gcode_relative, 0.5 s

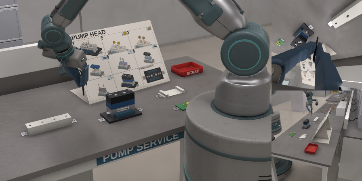R 448 398 164, 32 -33 -89, 70 71 -1, 4. Base. Camera -852 577 675, 88 -26 -39, -29 -95 -3

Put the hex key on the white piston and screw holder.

G91 G1 X-3.7 Y74.3 Z-17.0 A0.6 B0.5 C20.1 S0.0
